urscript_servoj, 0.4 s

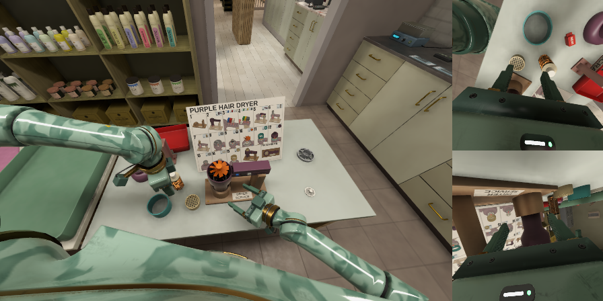R joints 14 34 -62 107 30 -13 1, 346 14 80, 44 82 -36, -88 47 -1, 82. L joints 93 64 -115 137 94 -86 49, 299 253 172, 0 -1 -100, 80 61 0, 57. Torso joints 393. Base. Head 12 52. Camera 121 16 642, 60 13 -79, 21 -98 0
servoj([0.2498, 0.6004, -1.0906, 1.8671, 0.5210, -0.2354, 0.0128]) # right
rq_move(65) # right
servoj([1.6230, 1.1245, -2.0141, 2.3962, 1.6414, -1.4991, 0.8469]) # left
rq_move(123) # left
set_torso([0.393])
set_base([0.000, 0.000, 0.0000])
set_head([0.2098, 0.9085])

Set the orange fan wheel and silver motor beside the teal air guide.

servoj([1.7298, 0.8306, -1.9163, 2.2779, 1.8857, -1.5702, 0.8218]) # left
rq_move(162) # left
set_base([0.000, 0.000, 0.0001])
set_head([0.2079, 0.9075])
